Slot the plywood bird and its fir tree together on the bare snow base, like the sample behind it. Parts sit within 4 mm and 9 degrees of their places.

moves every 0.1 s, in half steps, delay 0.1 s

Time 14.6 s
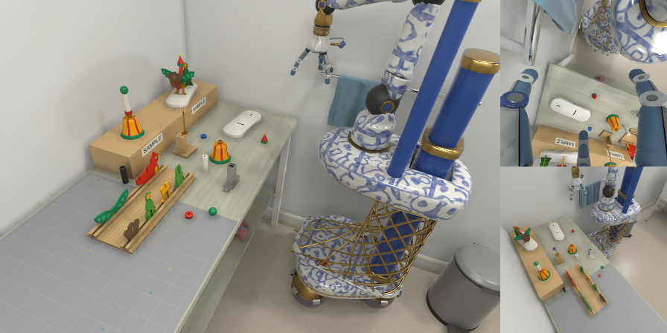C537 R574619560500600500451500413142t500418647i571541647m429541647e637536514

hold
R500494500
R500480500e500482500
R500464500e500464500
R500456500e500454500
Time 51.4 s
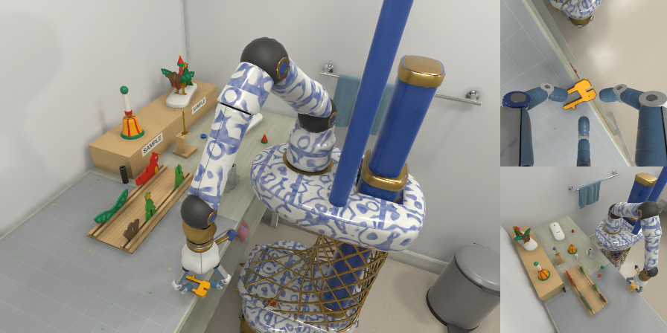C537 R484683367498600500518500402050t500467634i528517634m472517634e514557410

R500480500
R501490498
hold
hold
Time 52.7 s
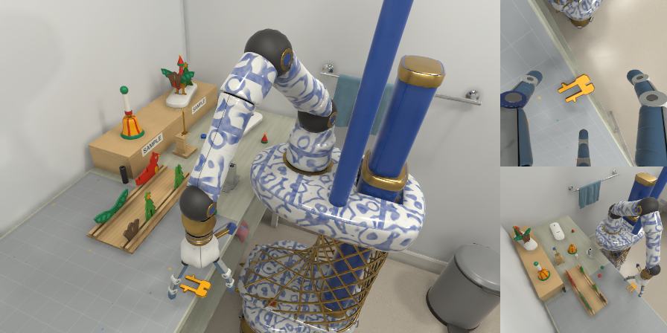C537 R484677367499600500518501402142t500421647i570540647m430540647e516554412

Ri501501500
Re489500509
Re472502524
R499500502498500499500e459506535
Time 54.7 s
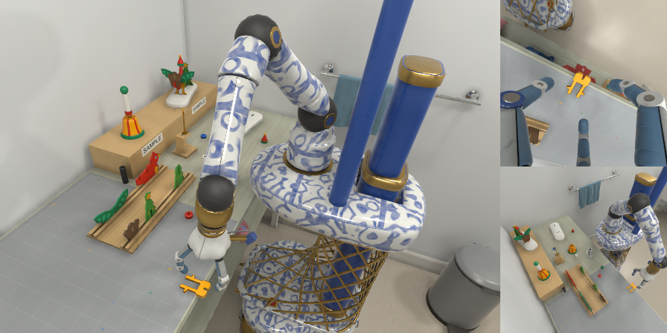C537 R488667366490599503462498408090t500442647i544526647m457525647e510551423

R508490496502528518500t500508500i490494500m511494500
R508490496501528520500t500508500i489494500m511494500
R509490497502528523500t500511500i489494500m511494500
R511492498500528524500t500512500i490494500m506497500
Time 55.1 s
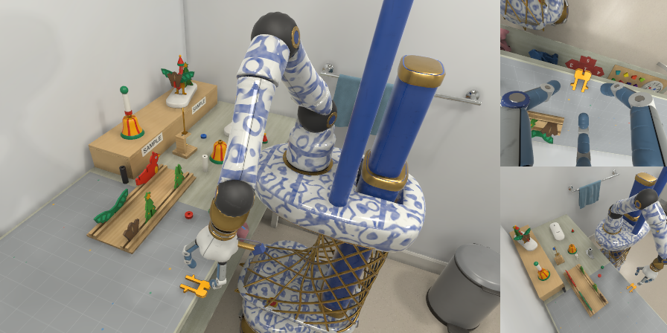C537 R489664365476597508441492419062t500453647i531518647m470517647e519548417

R509496497500526524500t500512500i495497500m505497500
R508496496499526526500t500512500i496498500m504498500
R508496496498524525500t500504499i497499499m502499499
R509496497498522525500t500504499i493496498m507496498
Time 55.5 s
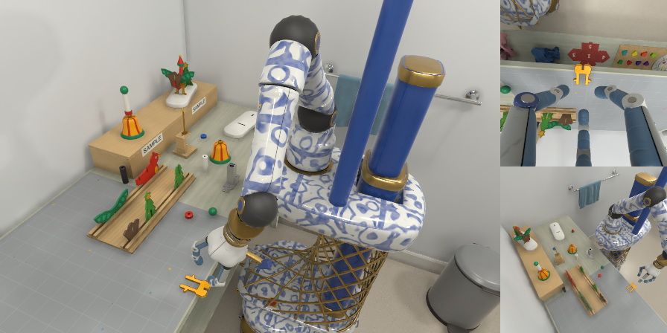C537 R491663364461591513429480432041t500468647i524514647m477514647e528547411

R509498497498522525500t500504500i499499500m501499500
R509500497497522527500
R509502497495522528500t500504501m498501501
R507502497495520528500
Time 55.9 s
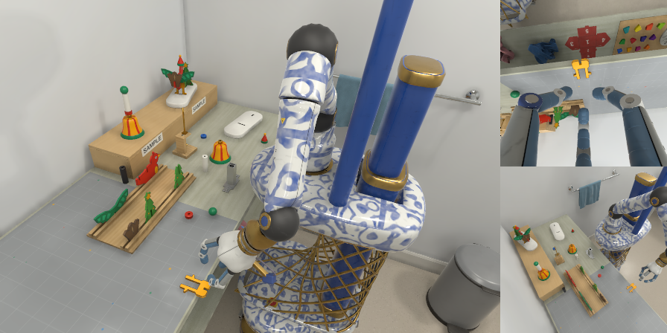C537 R492663364447583519424464445035t500472647i521512647m479512646e536549405

R507502497495518528500
R507502497493518529500
R508504498493518529500
R508504498492518530500e520530470
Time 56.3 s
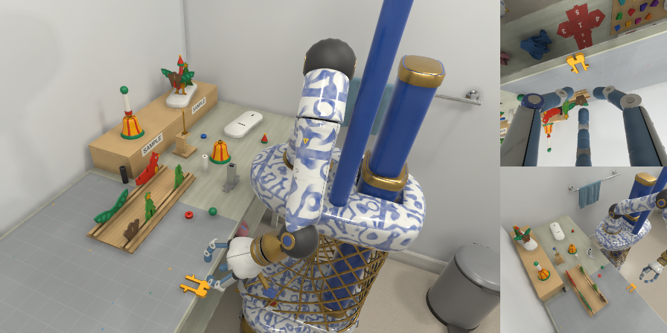C537 R493663363434572523427446458035t500474647i522512647m478512647e543553398

R509506497492518530500
R508506496490516529500
R509508497490514529500
R508508498487514530500e516538472
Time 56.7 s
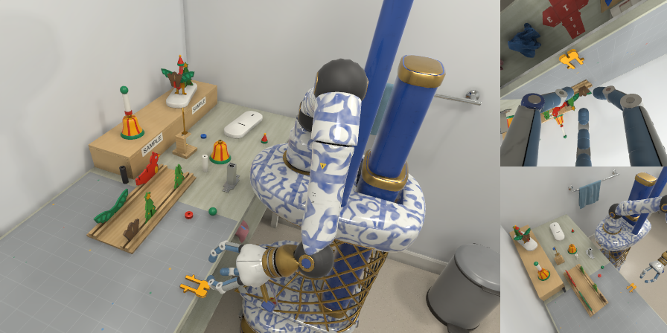C537 R495664363423558528436429471035t500474647i522512647m478512647e548560392

R507510497487514530500e505540475
R507510497486512532500e501544474
R508512498486512532500e501546474
R508514498484510530500e500546476
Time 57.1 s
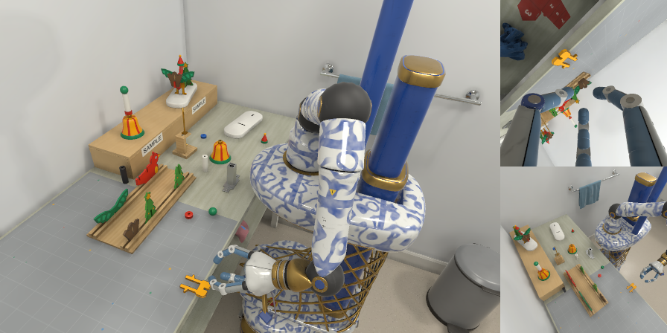C537 R496666362415542531452414485035t500474647i522512647m478512647e551569386

R506514499484510528500e498548477
R507514497484508528500e496548481
R507516497484508528500e496552481
R509522497485506529500e497562479
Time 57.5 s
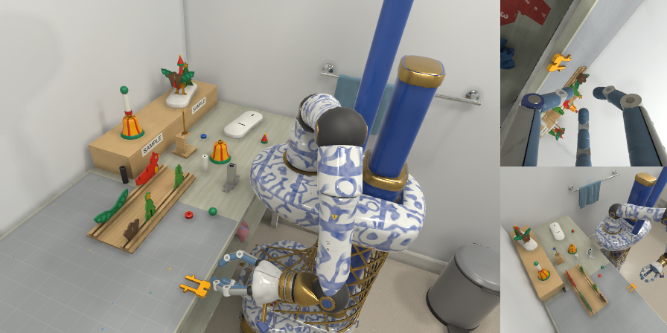C537 R498668362410528533470405499035t500474647i522512647m478512647e550579381

R512532496490504529500e496576478
R516548494499500526500e496594478
R515548496505500521500e504588483
R509530497e501556491
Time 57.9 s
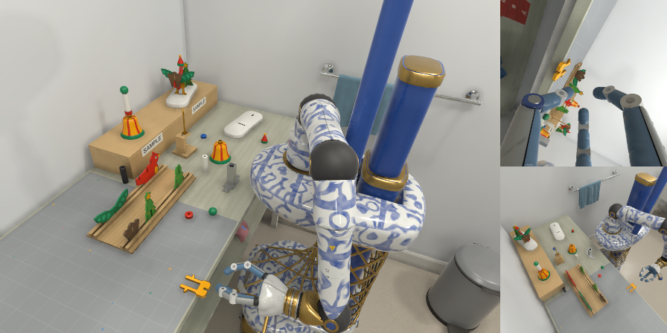C537 R500674361407514534487401505035t500474647i522512647m478512647e549594377

R504512498e494520498
R500504500
hold
hold
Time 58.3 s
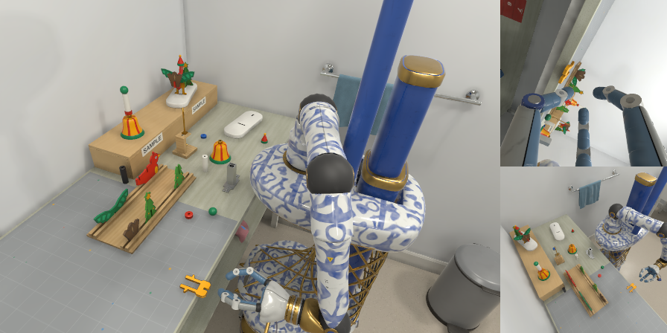C537 R501679360407509535492400503035t500474647i522512647m478512647e549602376

hold
R499506502
R501512503
R498518503
R497522505e509520497
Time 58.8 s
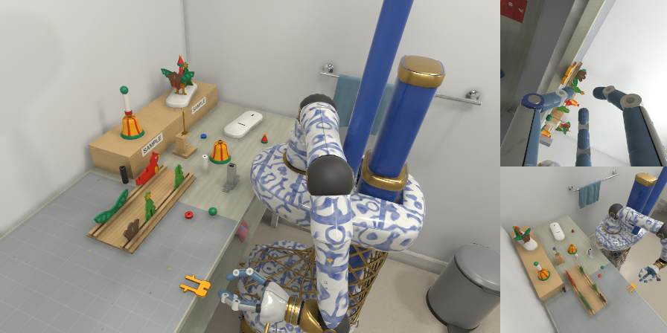C537 R501680360407509534492400503035t500474647i522512647m478512647e549603375

R494524506
R494524506
R491522506
R487522508
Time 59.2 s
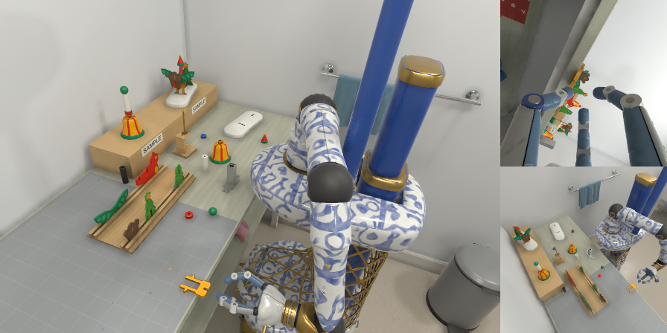C537 R500685361407509535492400503035t500474647i522512647m478512647e550607375

R484518509
R482514509e503508499
R479508510
R477504509
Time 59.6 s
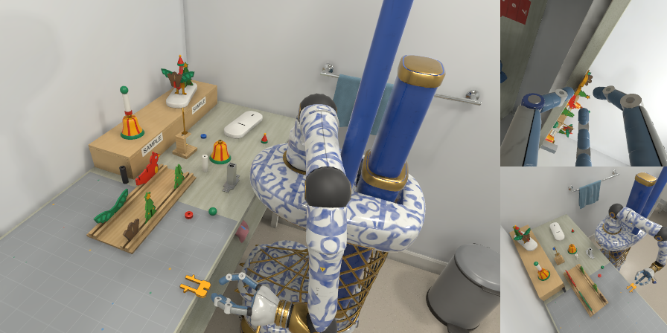C537 R496689363407508535492400503035t500474647i522512647m478512647e549610375

R474502509
R474502509
R476502510
R476502510
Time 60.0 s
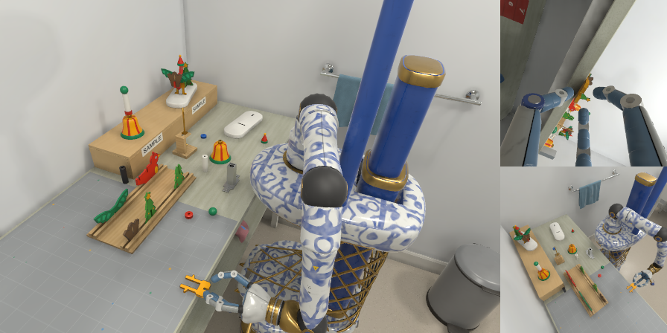C537 R491690365407509534492400503035t500474647i522512647m478512647e547610375

R480502508
R484502506
R491500503
hold
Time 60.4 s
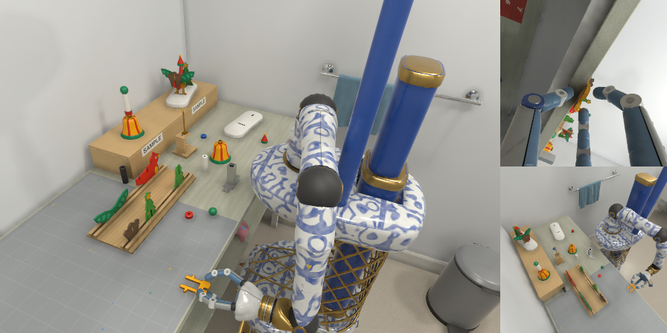C537 R487690367407509535492400503035t500474647i522512647m478512647e545610376

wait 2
Rt500506500i495497500m504498500
hold
Rt500506500i495497500m505497500
Rt500506500i495497500m505497500
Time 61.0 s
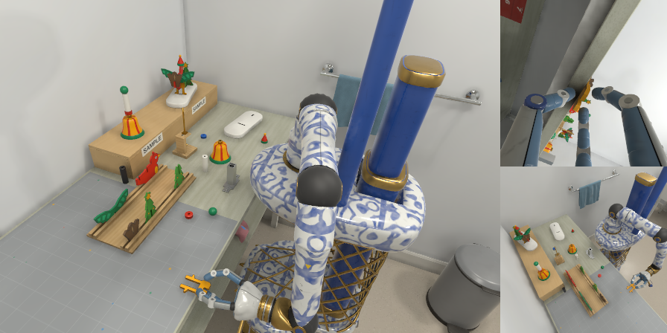C537 R487690367407509534492400503028t500478647i519511647m480511647e545610376

Rt500506500i495497500m505497500
Rt500506500i495497500m505497500
R500498500t500506500i495497500m505497500
R500496500t500506500i495497500m505497500
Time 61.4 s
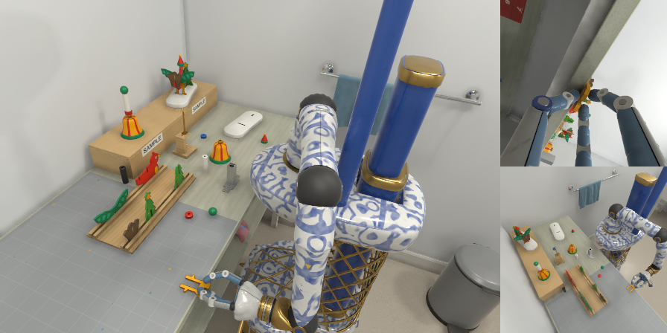C537 R487690367407509534492400503015t500485647i514508647m486508647e545610376

R500494500i495497499m505497499
R499490502t500501499i499499499m505497499
R499488502m505496499
R499486502m505496499
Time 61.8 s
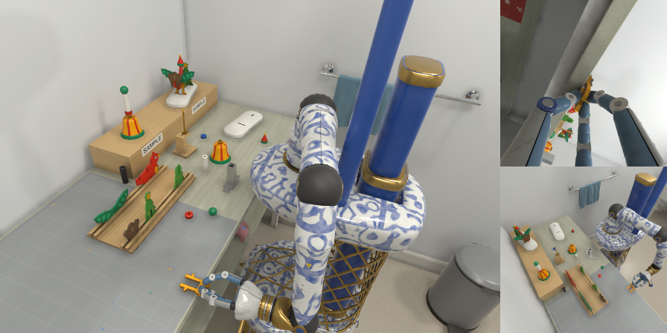C537 R487689367407509534492400503008t500487648i510506647m490507647e545609376

R500488500m505496500
R500492500t500505498i497498498m503498498
Rt500509496i493496496m506496495
Rt500512494i489493494m509493492
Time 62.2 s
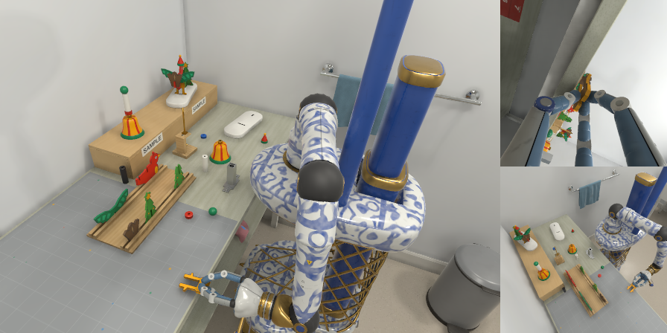C537 R487687367407509534492400503007t500486648i510506647m494505648e545606376

Rm509492493
Rt500510495
hold
hold
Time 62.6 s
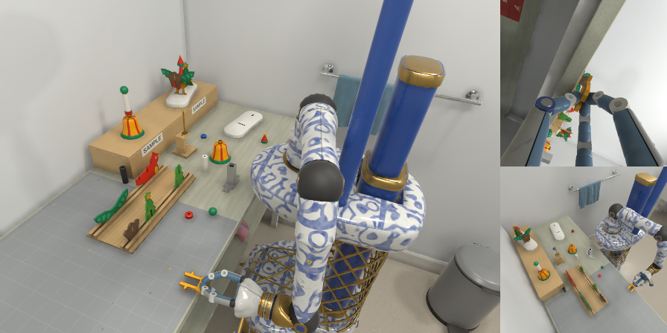C537 R487687367407509534492400503002t500488647i507505645m495505646e545606376

R500486500
R500470500
R497448501499500497500
R496432502499500494500
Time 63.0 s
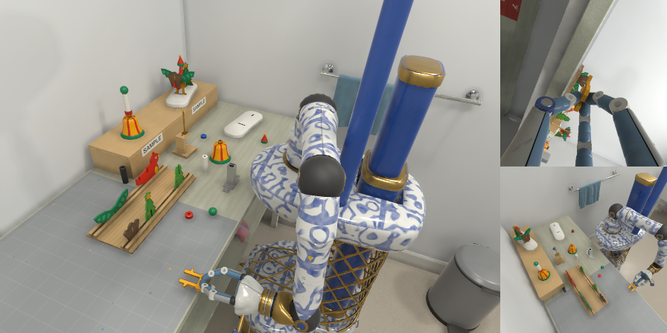C537 R487683367406509534492400503002t500488647i507505645m495505646e545603376

R496430502494500487500
R496438502491500477500
R496448502491500474500
R493456503489502473500m508493495e468418541
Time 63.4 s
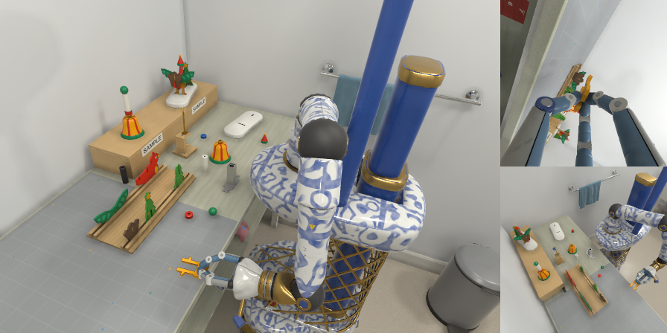C537 R486669367408522533479402507002t500488647i507505645m495505646e543585380

R494462501490502472500
R493466503490500472500
R493468503490500472500
R493470503490502472500
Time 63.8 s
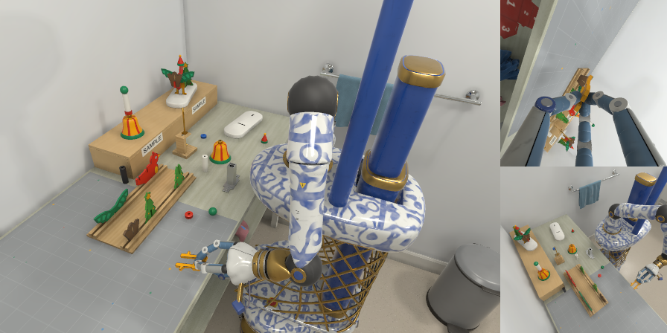C537 R485662367415542530460409514003t500488647i507505645m495505646e537568389

R492472502490502472500
R492474502488502471500
R492474504488500471500
R491474506488500471500i491495494
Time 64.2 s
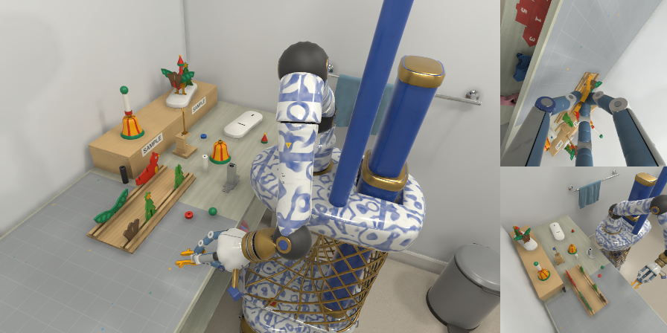C537 R484657368426562527442421521003t500488647i507505645m495505646e532556400

R491476503488500471500
R491478503490500472500
R491476503490500472500i492494495m507493495
R491476503488502471500
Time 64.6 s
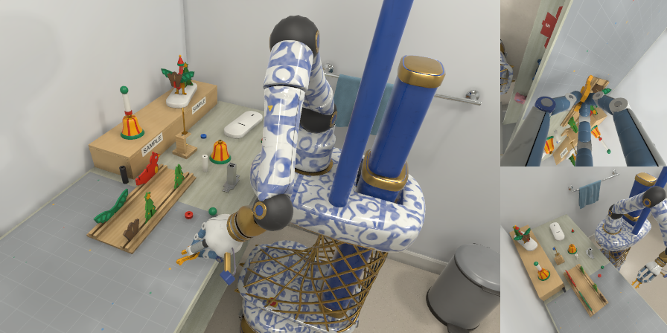C537 R482652369441578522427437526002t500488647i506505645m494505646e528548411

R489478505488502471500
R487478506488500471500
R487478506488500471500
R487478506488500471500
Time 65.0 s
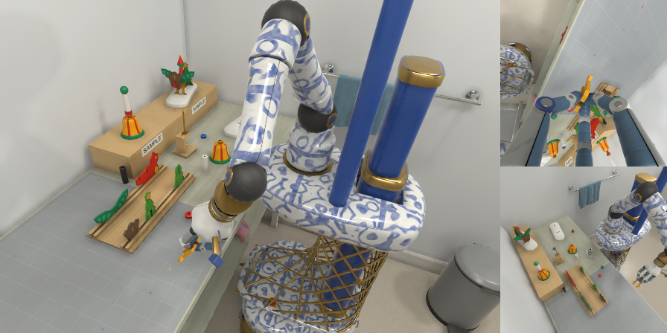C537 R481648369459590515415456531002t500488647i506505645m494505646e524543421

R487480506488500471500
R487480506490500472500
R484478506490500472500
R483476508490500472500
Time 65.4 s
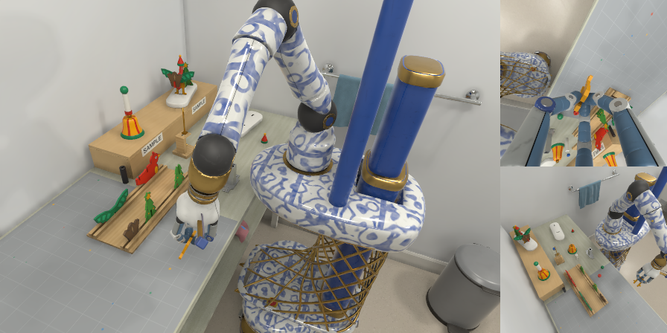C537 R478644370479597508408477533002t500488647i506505645m494505646e519542430

R479474510489500473500
R476474510490500476500
R479478510492500483500
R484486506497502491500
